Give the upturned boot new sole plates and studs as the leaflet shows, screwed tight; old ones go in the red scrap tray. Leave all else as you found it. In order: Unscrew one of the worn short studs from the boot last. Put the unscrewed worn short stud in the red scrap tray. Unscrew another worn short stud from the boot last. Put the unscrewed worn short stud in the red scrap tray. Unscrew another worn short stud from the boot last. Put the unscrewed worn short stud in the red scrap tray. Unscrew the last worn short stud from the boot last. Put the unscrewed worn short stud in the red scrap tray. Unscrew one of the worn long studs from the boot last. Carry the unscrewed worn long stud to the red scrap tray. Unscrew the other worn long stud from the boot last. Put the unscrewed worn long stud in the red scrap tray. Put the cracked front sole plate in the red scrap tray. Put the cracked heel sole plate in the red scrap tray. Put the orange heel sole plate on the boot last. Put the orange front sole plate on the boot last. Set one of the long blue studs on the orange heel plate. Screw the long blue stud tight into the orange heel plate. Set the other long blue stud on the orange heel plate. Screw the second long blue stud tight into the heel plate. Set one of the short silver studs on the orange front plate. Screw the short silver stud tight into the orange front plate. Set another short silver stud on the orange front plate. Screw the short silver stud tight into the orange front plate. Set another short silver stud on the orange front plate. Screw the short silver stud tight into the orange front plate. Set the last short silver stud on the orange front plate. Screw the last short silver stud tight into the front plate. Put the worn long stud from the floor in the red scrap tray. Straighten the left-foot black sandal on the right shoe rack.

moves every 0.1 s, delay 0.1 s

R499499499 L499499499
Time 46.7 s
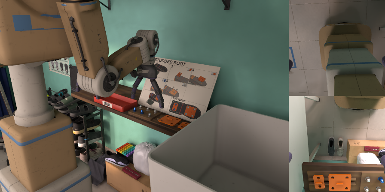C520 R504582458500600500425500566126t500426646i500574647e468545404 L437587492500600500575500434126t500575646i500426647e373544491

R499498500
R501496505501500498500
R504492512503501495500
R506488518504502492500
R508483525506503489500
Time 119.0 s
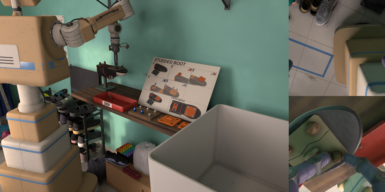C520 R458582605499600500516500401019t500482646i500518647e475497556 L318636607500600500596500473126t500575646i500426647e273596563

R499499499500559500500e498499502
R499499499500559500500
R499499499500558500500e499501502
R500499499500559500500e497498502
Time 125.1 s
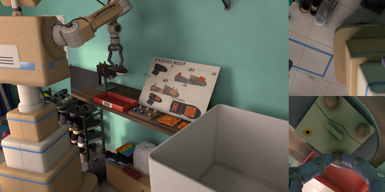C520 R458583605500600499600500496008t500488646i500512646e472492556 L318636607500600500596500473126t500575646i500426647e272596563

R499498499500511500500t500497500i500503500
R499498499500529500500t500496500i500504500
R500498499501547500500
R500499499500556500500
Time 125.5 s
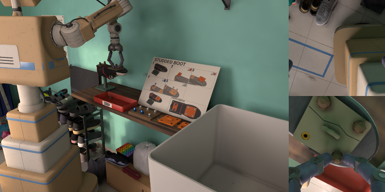C520 R458582605500600499597500475014t500484646i500515647e473493556 L318636607500600500596500473126t500575646i500426647e272596563

R499499498500558500500t500499500
R499498499500559500500t500499500i500501500
R499498499500558500500e499501502
R499499499500559500500
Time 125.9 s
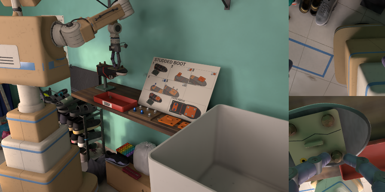C520 R458582605499600500556500417018t500483646i500517647e475497556 L318636607500600500596500473126t500575646i500426647e272596563

R499499499500559499500e499502503
R499499499500558500500e498499502
R499499499500559500500
R499499499500559500500e498500502
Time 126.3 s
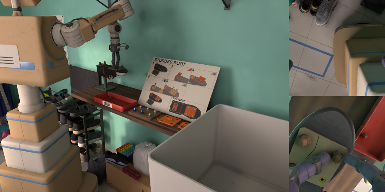C520 R458582605500600500463500407019t500482646i500518647e475497556 L318636607500600500596500473126t500575646i500426647e272596563

R499499499500558500500e498499502
R499498499500558500500
R499498499500559500500e499500502
R500499499500558500500e498498501
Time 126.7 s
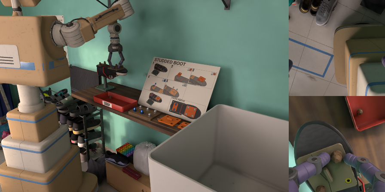C520 R458582605500600500405500468019t500482646i500518647e475497556 L318636607500600500596500473126t500575646i500426647e272596563

R499498499500559500500
R499499499500558501500e498498501
R499499499500558500500
R499498499500558500500
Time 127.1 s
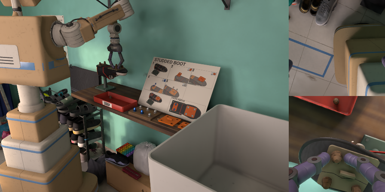C520 R458582605500600500409500541019t500482646i500518647e475496556 L318636607500600500596500473126t500575646i500426647e272596563

R499498499500558500500e499500501
R500499499500559500500
R499498499500559500500e499500501
R499499499500558500500e499499501
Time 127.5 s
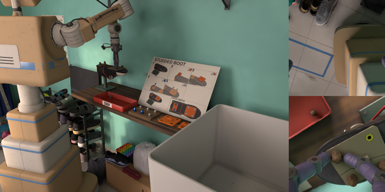C520 R458582605500600500482500598019t500482646i500518647e475497556 L318636607500600500596500473126t500575646i500426647e272596563

R499499499500556500500
R499499499500535500500
hold
hold
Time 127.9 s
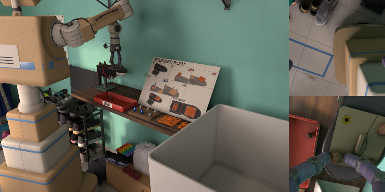C520 R458583605500600499552501585019t500482646i500518647e475498557 L318636607500600500596500473126t500575646i500426647e273596563

hold
Rt500505500i500494500
hold
Rt500505500i500494500
Rt500501500
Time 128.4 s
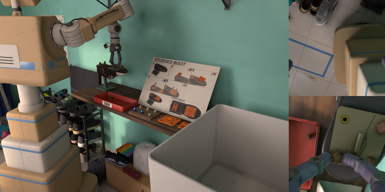C520 R458583605500600500553500585013t500485646i500514647e475498557 L318636607500600500596500473126t500575646i500426647e273596563

Rt500507497i500489495
Rt500514493i500479489
Rt500519490i500472484
Ri500473485
R499498499500488500500
R499498499500466500500e496493500
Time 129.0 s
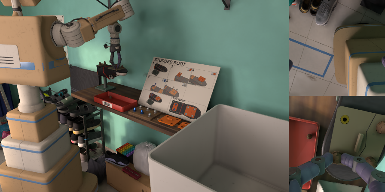C520 R458583605500600500553500585008t500487645i500512646e475498557 L318636607500600500596500473126t500575646i500426647e273596563

R499498499501450500500
R499498499501445500500
R499498499500444500500
R499498499500443499500e494492502
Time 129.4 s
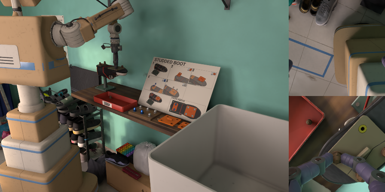C520 R458583605500600500504500600008t500487645i500512646e475495556 L318636607500600500596500473126t500575646i500426647e272596563

R499498499500444499500
R499498499500444500500e498498501
R500498499500445500500
R500498499500444500500e500501501
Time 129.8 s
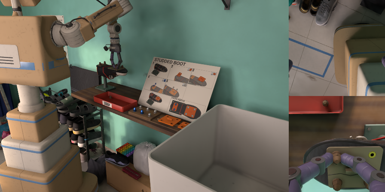C520 R458583605500600500422500562008t500487645i500512646e473493556 L318636607500600500596500473126t500575646i500426647e272596563

R499498499500445500500
R499498499500444500500e499501502
R499498499500444499500e500503502
R499498499500444499500
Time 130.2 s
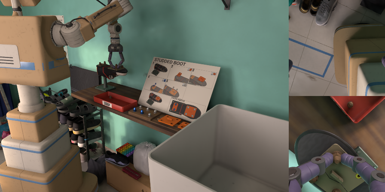C520 R458583605499600500401499484008t500488645i500512646e473493556 L318636607500600500596500473126t500575646i500426647e273596563

R499498499500444500500
R499498499500444500500e499500501
R499498499501445500500
R499498499501445500500e500502501
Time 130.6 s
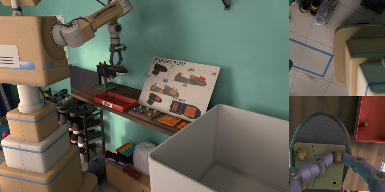C520 R458583605500600500445500417008t500488645i500512646e473493556 L318636607500600500596500473126t500575646i500426647e272596563

R499498499500444500500
R499498499500443500500
R499498499500443500500e500501502
R499498499500444500500
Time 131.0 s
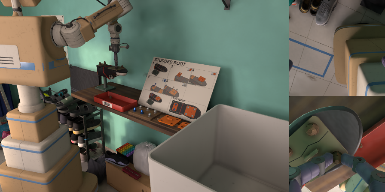C520 R458583605499600500524500403008t500488645i500512646e473493556 L318636607500600500596500473126t500575646i500426647e272596563

R499498499501444500500e500501501
R499498499501444500500
R499497499500456500500
R499496499500477500500
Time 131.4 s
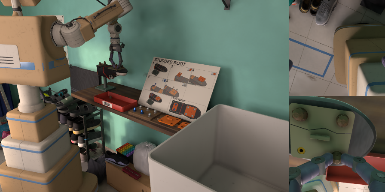C520 R458583605500600500587500451008t500488645i500512646e473493556 L318636607500600500596500473126t500575646i500426647e272596563

R499496499
R499495499
R499495499
hold
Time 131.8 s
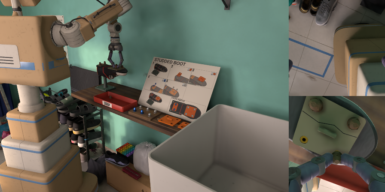C520 R458581605500600500595500469008t500488645i500512646e472492556 L318636607500600500596500473126t500575646i500426647e272596563

hold
hold
R497492493500507499500
R494486487500517500500
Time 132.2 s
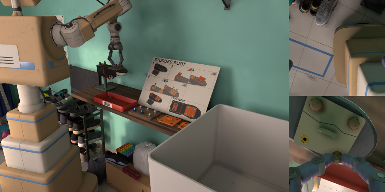C520 R458581605500600500595500468008t500488645i500512646e472491556 L318636607500600500596500473126t500575646i500426647e273596563

R490488481500533500500
R487494476500548500500
R486498474500556500500
R487500474499556500500
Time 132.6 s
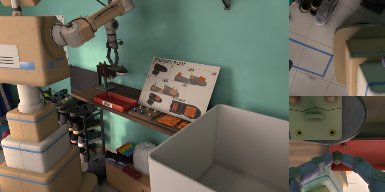C520 R454577598500600500572500430008t500488645i500512646e476491550 L318636607500600500596500473126t500575646i500426647e273596563

R488504475499557501500
R488509476500557501500e508508493
R490515479500557501500e507509496
R492519483500557501500e506512499
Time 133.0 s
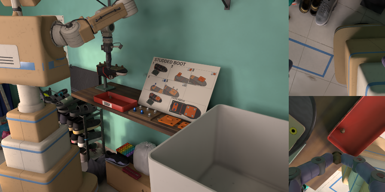C520 R449579587500600501497501400008t500488645i500512646e480494546 L318636607500600500596500473126t500575646i500426647e273596563

R494523488500556502500e506516502
R496525492499556502500e506517504
R498526494499558502500e503516506
R498526495499556501500
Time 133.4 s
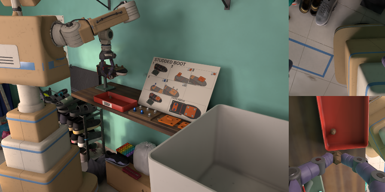C520 R447591582498600501417499444008t500488645i500512646e483500546 L318636607500600500596500473126t500575646i500426647e273595563

R498526494500556501500
R498526495500557501500
R499526495499556501500
R499526495499553501500e500517506
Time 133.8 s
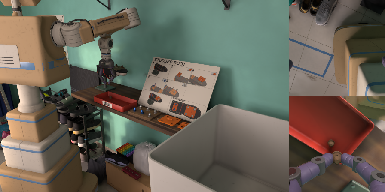C520 R446603580498600501403498523008t500488645i500512646e484508549 L318636607500600500596500473126t500575646i500426647e273596563

R498525496500538500500
R498522497500520499500
R499513498
R499504499
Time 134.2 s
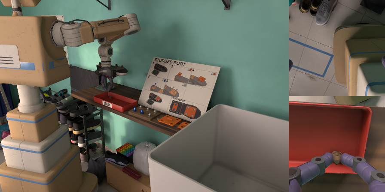C520 R446613579499600501423499564008t500488645i500512646e484515552 L318636607500600500596500473126t500575646i500426647e273596563

R499499499500500500500
hold
hold
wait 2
R499507499
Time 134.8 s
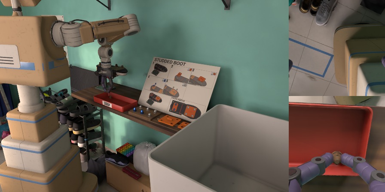C520 R446614579499600501424499565008t500488645i500512646e484516552 L318636607500600500596500473126t500575646i500426647e273596563

R498515500500500499500
R498519499
R499518499
R499515499
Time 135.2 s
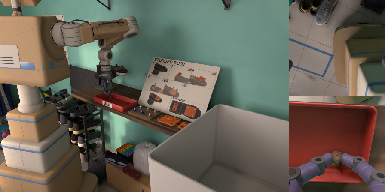C520 R446620579500600500424500565008t500488645i500512646e483520554 L318636607500600500596500473126t500575646i500426647e273596563

R500510499
R499504499
hold
hold
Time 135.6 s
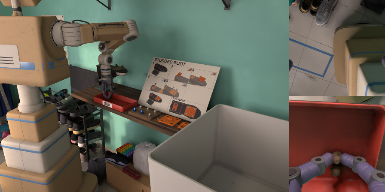C520 R446625579500600500424500565008t500488645i500512646e482523555 L318636607500600500596500473126t500575646i500426647e273596563

hold
Rt500509496i500486494
Rt500501500i500499500
Rt500498500i500502500
Rt500496500i500503500
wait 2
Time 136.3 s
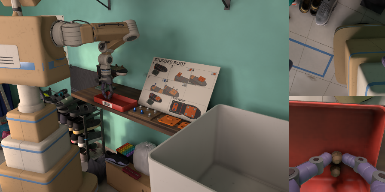C520 R446625579500600501424499565014t500484645i500515646e482523555 L318636607500600500596500473126t500575646i500426647e273596563

Ri500502500
Rt500499500i500502500
Rt500499501i500502500
hold
R500492499500501500500i500501500
R500482499500503500500
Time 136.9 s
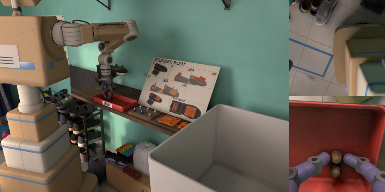C520 R446625579500600500424500565019t500482646i500517647e482523555 L318636607500600500596500473126t500575646i500426647e273596563

R499468501500507500500e501478496
R498456502500513501500e502471492
R497447505500517501500t500499500e500468491
R497441508499520500500e495465494
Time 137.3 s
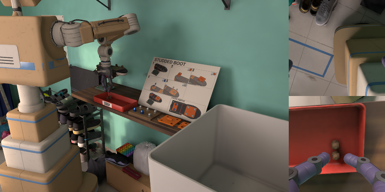C520 R446613579499600501432499573019t500482646i500518647e484515552 L318636607500600500596500473126t500575646i500426647e273596563

R496439511498522499500e490461497
R496439513499522499500e486457496
R499443521499522499500e483460499
R504452534499522500500e478465506
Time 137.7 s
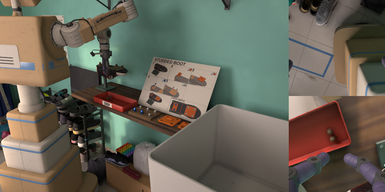C520 R445585585500600501460499592020t500481646i500518647e481499549 L318636607500600500596500473126t500575646i500426647e273596563

R510467546499522500500e475478517
R515484553500521500500e474492527
R517495556500521499500
R518499556501521499500
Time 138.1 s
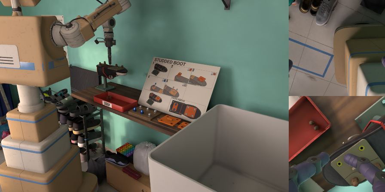C520 R450574605499600499491501600020t500481646i500518647e471489555 L318636607500600500596500473126t500575646i500426647e273596563

R515505549501519499500
R510514535501515499500
R506520519501510499500
R503520507
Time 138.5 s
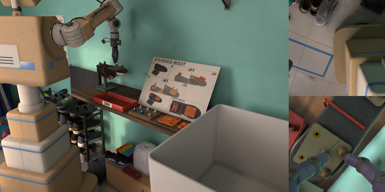C520 R456578623500600499517501599020t500481646i500518647e460494569 L318636607500600500596500473126t500575646i500426647e272596563

R501514500
hold
R499500499
hold
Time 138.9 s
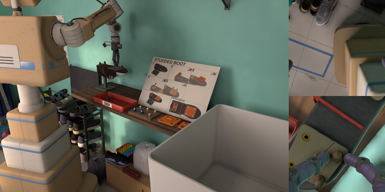C520 R456583624500600499519501598020t500481646i500518647e460499571 L318636607500600500596500473126t500575646i500426647e272596563

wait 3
R500500498
hold
hold
Rt500505500i500495500
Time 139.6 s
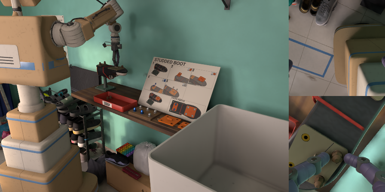C520 R456583624500600500519500598020t500481646i500518647e460499571 L318636607500600500596500473126t500575646i500426647e272596563

R499499499
Rt500505500i500495500
Rt500505500i500495500
Rt500501499i500498499
Rt500509496i500487494
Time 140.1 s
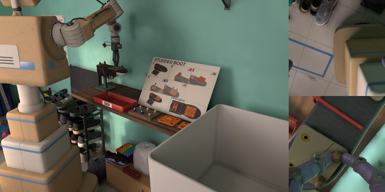C520 R456583624500600500519500598011t500486647i500514647e460499571 L318636607500600500596500473126t500575646i500426647e272596563

Rt500517491i500475487
Rt500522488i500469482
R500498498501497500500t500521489i500470483
R499498499501477500500
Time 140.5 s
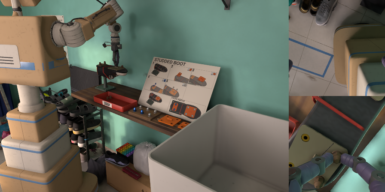C520 R456583624500600500518500598008t500488645i500512646e460499571 L318636607500600500596500473126t500575646i500426647e272596563

R499498499500456500500
R499498499500444500500
R499498499500442500500e497499501
R499498498500442500500e499502502
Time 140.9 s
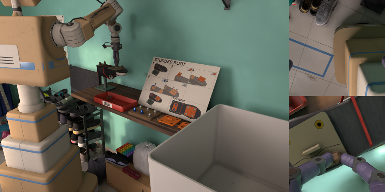C520 R456583624500600500456500590008t500488645i500512646e460497571 L318636607500600500596500473126t500575646i500426647e272596563

R499498498500443500500e499502502
R499498499500443500500
R499498499500443500500e497501502
R499498499501442499500e499503502
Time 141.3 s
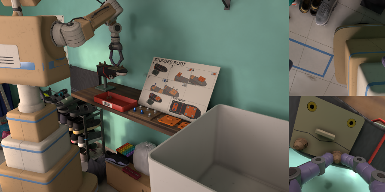C520 R456583624500600500404500527008t500488645i500512646e460497571 L318636607500600500596500473126t500575646i500426647e272596563

R499498498501442500500
R499498498500442500500e498501502
R499498499500443499500e498503503
R499498499500442500500
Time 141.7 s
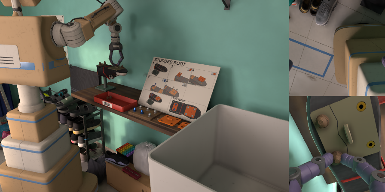C520 R456583624499600500416500446008t500488645i500512646e460497571 L318636607500600500596500473126t500575646i500426647e272596563

R499498498500443500500e497500502
R499498499500443500500e499503502
R500498499500442500500e499503502
R500498498501442500500e499502502
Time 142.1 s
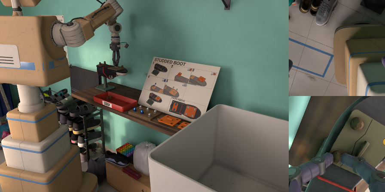C520 R456583624499600500485499401008t500488645i500512646e459497571 L318636607500600500596500473126t500575646i500426647e272595563

R499498498501443500500
R499498499500443500500e497501502
R499498499500442499500e498504503
R499498499500442500500
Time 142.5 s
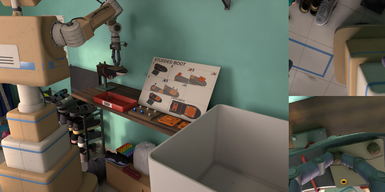C520 R456583624500600499564500423008t500488645i500512646e459497571 L318636607500600500596500473126t500575646i500426647e272596563

R499498499500446500500e498501501
R499498498500466500500
R500498498500487500500
hold
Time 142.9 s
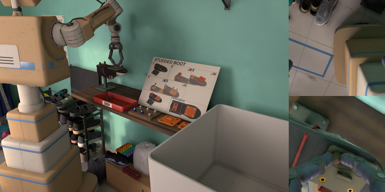C520 R456583624500600499597500474008t500488645i500512646e459497571 L318636607500600500596500473126t500575646i500426647e272596563

hold
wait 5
R500497498t500511496i500484493
R500497498501501500500t500501500i500499500
R500497498501504500500t500498500i500502500
